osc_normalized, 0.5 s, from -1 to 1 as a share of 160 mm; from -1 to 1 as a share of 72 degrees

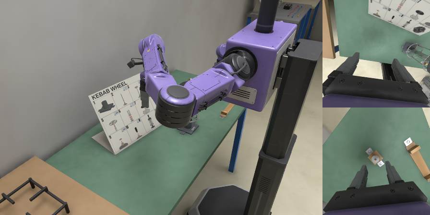R 348 -427 79, 0 0 -100, -87 49 0, 52. L 345 300 327, 0 0 -100, 0 -100 0, 94. Base. Camera -180 1020 865, 47 -69 -55, -83 -56 0

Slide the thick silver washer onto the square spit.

[-0.004, -0.021, -0.226, 0.000, 0.000, 0.000, -0.11, 0.000, 0.000, 0.000, 0.000, 0.000, 0.000, -1.00, 0.000, 0.000, 0.000]
